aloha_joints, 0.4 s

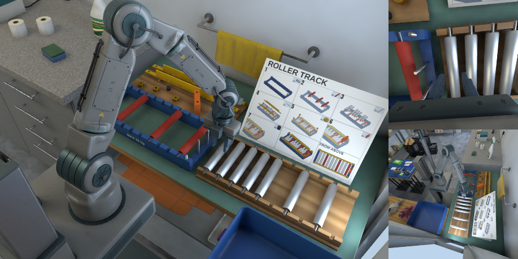R joints -1 28 -33 119 24 39 -48, 448 -188 76, 1 0 -100, 2 -100 0, 36. Torso joints 475. Base. Camera -247 -539 912, 59 39 -70, 56 -83 1
[-0.019, 0.483, -0.571, 2.077, 0.413, 0.687, -0.841, 0.33, 0.475, 0.000, 0.000, 0.000]

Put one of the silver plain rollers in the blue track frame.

[0.012, 0.521, -0.534, 2.088, 0.446, 0.639, -0.876, 0.33, 0.475, 0.000, 0.000, 0.000]
